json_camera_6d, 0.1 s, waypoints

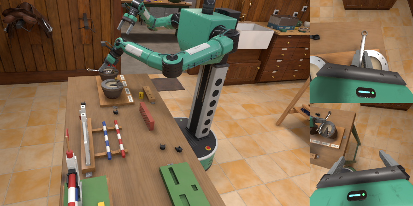R -234 -538 1576, -52 85 12, -63 -47 62, 110. L -333 -212 1328, -69 62 38, -3 -55 84, 13. Base. Camera 698, 9 -83 -55
{"right": {"position": [-0.234, -0.538, 1.576], "rotation": [-0.579, -0.243, -0.778, -0.631, -0.470, 0.617], "gripper": 0.110}, "left": {"position": [-0.333, -0.212, 1.328], "rotation": [-0.726, -0.561, -0.398, -0.035, -0.549, 0.835], "gripper": 0.013}, "base": [0.000, 0.000, 0.000]}

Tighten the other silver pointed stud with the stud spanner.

{"right": {"position": [-0.234, -0.538, 1.575], "rotation": [-0.579, -0.242, -0.778, -0.631, -0.471, 0.616], "gripper": 0.110}, "left": {"position": [-0.335, -0.212, 1.328], "rotation": [-0.725, -0.562, -0.398, -0.029, -0.553, 0.833], "gripper": 0.000}, "base": [0.000, 0.000, 0.000]}
